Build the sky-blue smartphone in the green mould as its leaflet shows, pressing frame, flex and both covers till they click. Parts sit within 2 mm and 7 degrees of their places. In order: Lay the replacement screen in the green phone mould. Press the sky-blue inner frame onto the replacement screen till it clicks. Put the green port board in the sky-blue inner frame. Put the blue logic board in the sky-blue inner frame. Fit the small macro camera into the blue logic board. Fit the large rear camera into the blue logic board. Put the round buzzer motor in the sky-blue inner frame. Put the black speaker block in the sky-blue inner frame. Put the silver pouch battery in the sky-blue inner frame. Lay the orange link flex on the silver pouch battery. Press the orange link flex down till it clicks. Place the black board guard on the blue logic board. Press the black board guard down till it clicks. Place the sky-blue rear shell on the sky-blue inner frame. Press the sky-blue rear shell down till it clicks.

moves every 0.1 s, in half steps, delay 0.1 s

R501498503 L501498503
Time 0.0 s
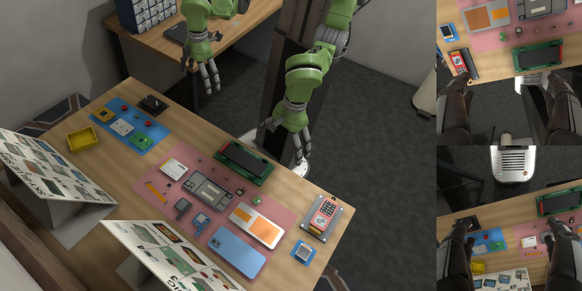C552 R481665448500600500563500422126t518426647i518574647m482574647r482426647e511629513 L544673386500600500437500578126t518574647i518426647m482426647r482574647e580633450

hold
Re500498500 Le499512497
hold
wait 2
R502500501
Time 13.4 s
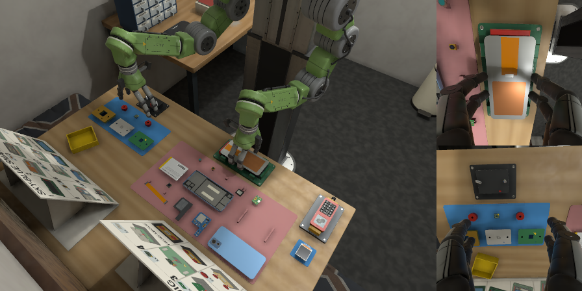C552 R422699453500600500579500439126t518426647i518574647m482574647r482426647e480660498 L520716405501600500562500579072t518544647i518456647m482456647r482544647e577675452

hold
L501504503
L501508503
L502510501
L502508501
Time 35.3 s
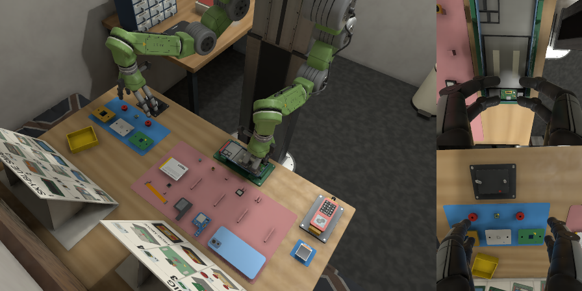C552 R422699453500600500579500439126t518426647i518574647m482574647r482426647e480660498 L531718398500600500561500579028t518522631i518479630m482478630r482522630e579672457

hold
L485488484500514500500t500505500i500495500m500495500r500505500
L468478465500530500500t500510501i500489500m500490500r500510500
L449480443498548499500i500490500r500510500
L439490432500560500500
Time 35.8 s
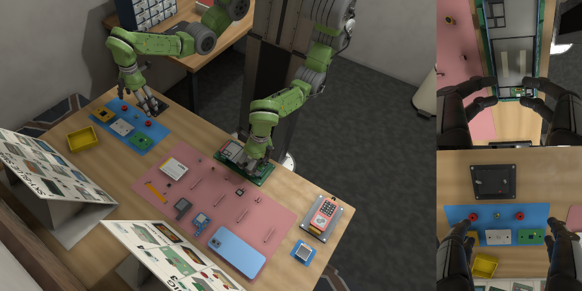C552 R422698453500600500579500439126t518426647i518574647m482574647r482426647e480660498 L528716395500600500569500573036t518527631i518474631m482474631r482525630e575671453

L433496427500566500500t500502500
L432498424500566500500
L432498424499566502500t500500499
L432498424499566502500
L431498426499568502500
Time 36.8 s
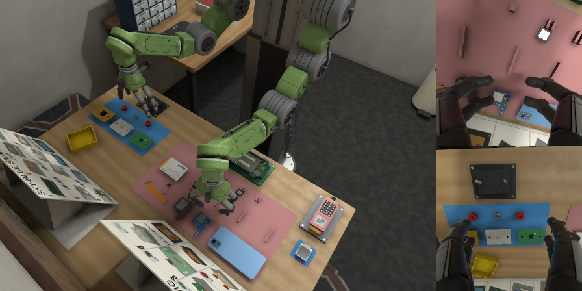C552 R422699453500600500579500439126t518426647i518574647m482574647r482426647e480660498 L491715355501600501592500461048t518532631i518468631m482468631r482532630e542667414

L461522455497540501500
L477530474496524503500
L491524491496510503500
hold
hold
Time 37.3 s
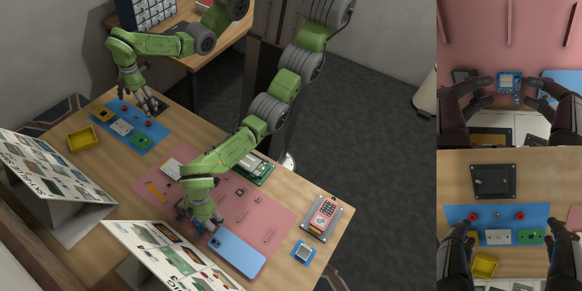C552 R422699453500600500579500439126t518426647i518574647m482574647r482426647e480660498 L484720346501600500579500439048t518532631i518468631m482468631r482532630e534661404

hold
L502508501
L502516501
L502518501
L501512503
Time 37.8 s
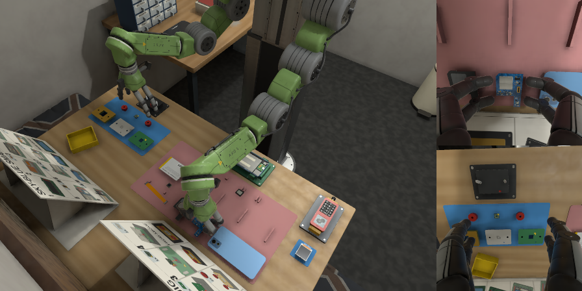C552 R422699453500600500579500439126t518426647i518574647m482574647r482426647e480660498 L484722346500600500579500439048t518532631i518468631m482468631r482532630e534662405

L501506503
hold
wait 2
Lt500496500i500505500m500505500r500495500
hold
Li500505500m500505500r500495500
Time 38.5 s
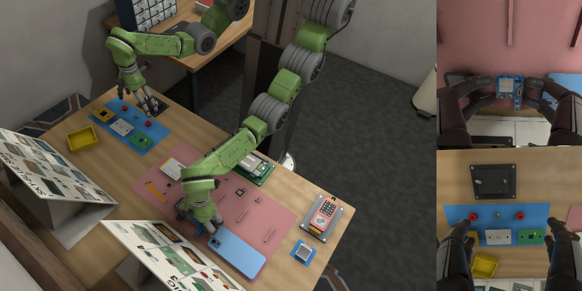C552 R422699453500600500579500439126t518426647i518574647m482574647r482426647e480660498 L484724346500600500579500439048t518532631i518468631m482468631r482532630e534662405

Lt500498500i500501500m500501500r500499500
Lt500498499i500502499m500502499r500499499
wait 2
L502498501
L502496501
L502494501
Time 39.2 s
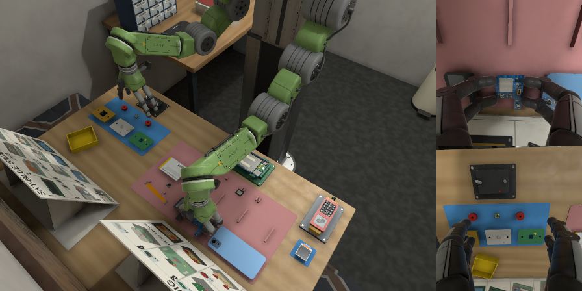C552 R422699453500600500579500439126t518426647i518574647m482574647r482426647e480660498 L484723346500600500579500439040t518528630i518472630m482473630r482528630e534662405

L502490501
L502486501
L502486501
Re498498499 Le497504496
hold
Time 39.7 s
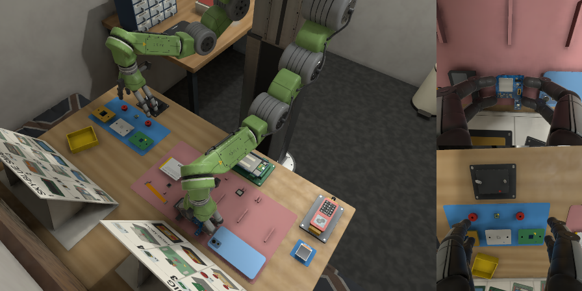C552 R422699453500600500579500439126t518426647i518574647m482574647r482426647e480660498 L484721346500600500579500439040t518528630i518472630m482473630r482528630e534662405

Lr500499500
hold
hold
L507480514
L512466530
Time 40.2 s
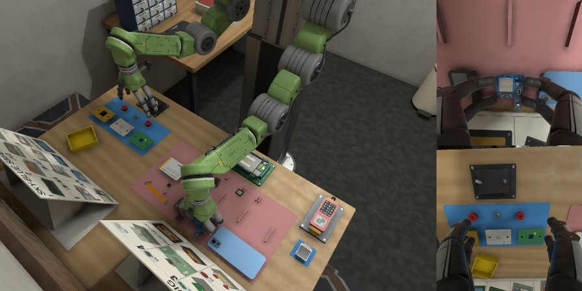C552 R422699453500600500579500439126t518426647i518574647m482574647r482426647e480659498 L484721346500600500579500439039t518528630i518472630m482473630r482528630e534662405

L525466560502502501500
L535478587
L542488604
L546496610504500502500
L548500611
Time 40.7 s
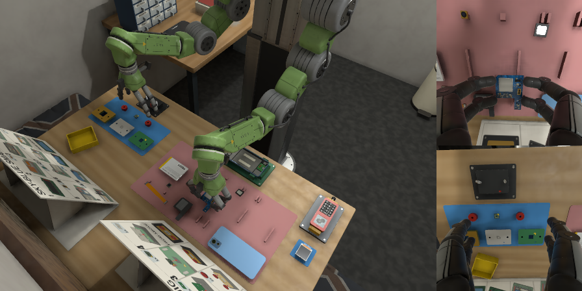C552 R422699453500600500579500439126t518426647i518574647m482574647r482426647e480659498 L491714365499600500579501438039t518528630i518472630m482473630r482528630e542669417

L548502611
L546502610504502500500
L545502612
L547502612504502502500
L548502611
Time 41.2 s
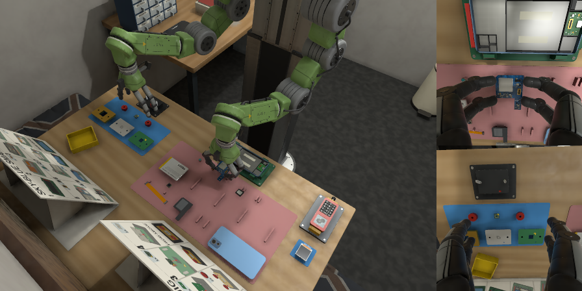C552 R422699453500600500579500439126t518426647i518574647m482574647r482426647e480659498 L502715393497600501578503438039t518528630i518472630m482473630r482528630e559674437

L543502602504500500500
L536502589504500500500
L528512564
L517520539
L509516519
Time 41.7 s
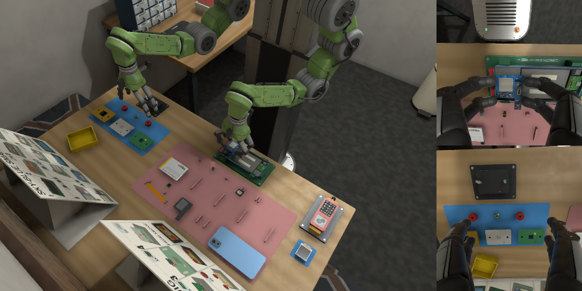C552 R422699453500600500579500439126t518426647i518574647m482574647r482426647e480659498 L511716414496600502578504438040t518528630i518472630m482473630r482528630e576674450

L503506508
L502500501502500501500
hold
hold
L502504501
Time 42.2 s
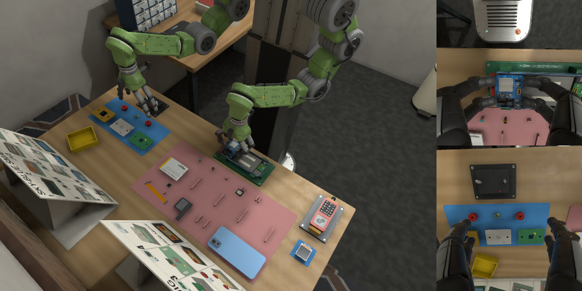C552 R422699453500600500579500439126t518426647i518574647m482574647r482426647e480659498 L511718416496600503578505438040t518528630i518472630m482473630r482528630e578674451

L502508501
L500510500
L500508500
hold
hold
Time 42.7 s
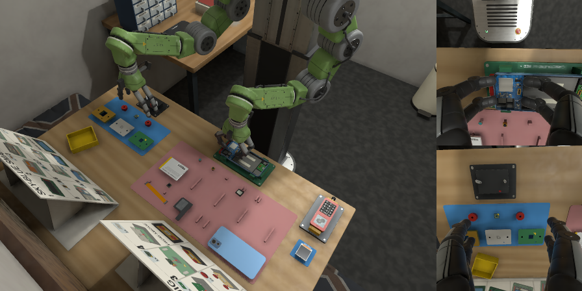C552 R422699453500600500579500439126t518426647i518574647m482574647r482426647e480659498 L511719415496600504578505438040t518528630i518472630m482473630r482528630e578675451

hold
Li500501500m500500501
Lt501500500i500501500m500501500r500500501
Lt500501500i500499500m500499500r500501500
Lt500502500i500498500m500498500r500502500
Lr500502500
Lt500502500i500498500m500498500
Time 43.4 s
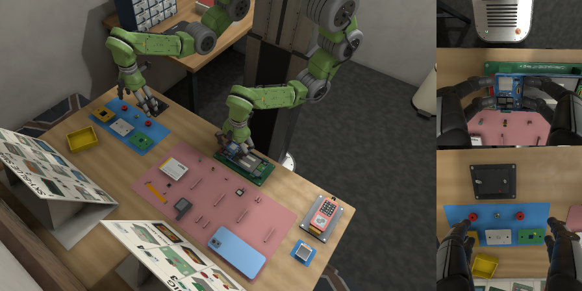C552 R422699453500600500579500439126t518426647i518574647m482574647r482426647e480659498 L511720415496600503578505438042t519529630i518471630m482472630r482529630e578675451

hold
L502500501
L502494501
L502486501
L502484501
Lr500501500
hold
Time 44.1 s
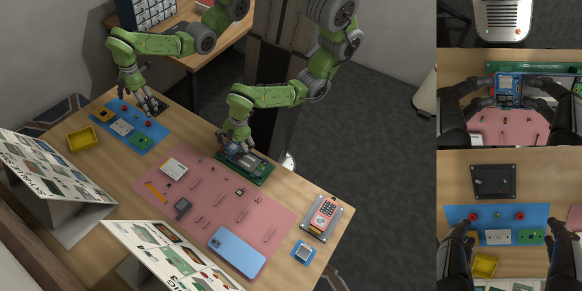C552 R422699453500600500579500439126t518426647i518574647m482574647r482426647e480659498 L511718415496600503578505438045t519531630i518470630m482470630r482529630e578674451

hold
L484488482498500499500t500493500i500505500m500505500r500494500
L463478461t500487500i500511500m500511500r500489500
L441482437497498496500i500512500m500512500r500488500
L429494425497498496500t500492500i500511500m500511500r500489500
